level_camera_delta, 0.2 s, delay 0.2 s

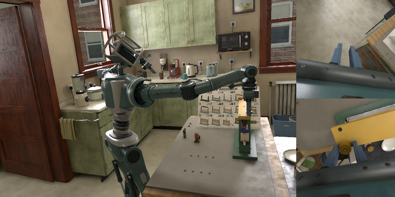R 475 395 1154, 0 100 0, 39 0 92, 38. L 27 269 2134, 62 76 20, 30 0 -95, 20. Base. Camera 655, -2 23 97, 100 10 0

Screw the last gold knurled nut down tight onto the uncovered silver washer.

R500500500500502500483 L500500500 B500500500
